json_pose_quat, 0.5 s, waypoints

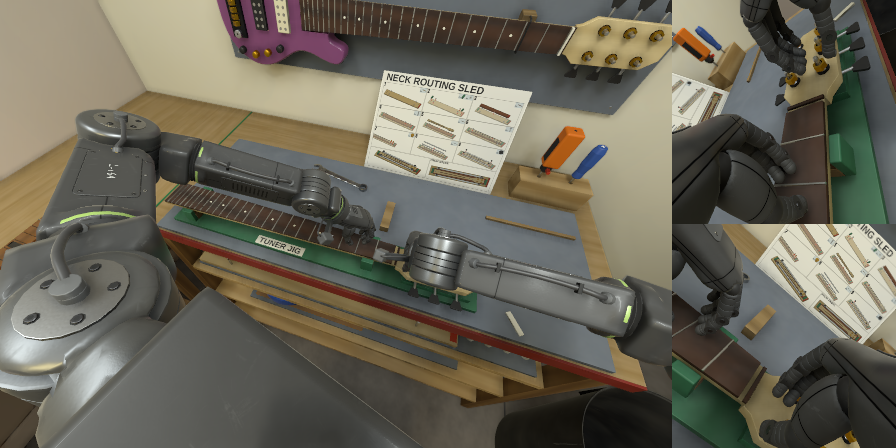R 444 74 109, -2 6 -100, 97 24 0, 21, tips 13 22 105, 17 56 105, 3 56 105, -11 57 102, -23 58 92. L 447 199 82, 0 0 -100, -73 68 0, 20, tips 12 -23 104, 18 -55 105, 3 -56 105, -11 -56 102, -23 -58 92. Base. Head 33 52. Camera 116 43 616, 51 34 -79, 55 -84 0
{"right": {"position": [0.444, 0.074, 0.109], "rotation": [0.026, -0.616, -0.787, -0.020], "gripper": 0.021, "thumb": [0.013, 0.022, 0.105], "index": [0.017, 0.056, 0.105], "middle": [0.003, 0.056, 0.105], "ring": [-0.011, 0.057, 0.102], "little": [-0.023, 0.058, 0.092]}, "left": {"position": [0.447, 0.199, 0.082], "rotation": [0.002, -0.401, 0.916, 0.000], "gripper": 0.020, "thumb": [0.012, -0.023, 0.104], "index": [0.018, -0.055, 0.105], "middle": [0.003, -0.056, 0.105], "ring": [-0.011, -0.056, 0.102], "little": [-0.023, -0.058, 0.092]}, "base": [0.000, 0.000, 0.000], "head": [0.583, 0.909]}

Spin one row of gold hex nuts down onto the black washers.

{"right": {"gripper": 0.022, "thumb": [0.013, 0.023, 0.105]}, "left": {"position": [0.447, 0.199, 0.074], "rotation": [0.001, -0.400, 0.917, -0.001], "thumb": [0.012, -0.023, 0.105], "index": [0.018, -0.056, 0.105]}}
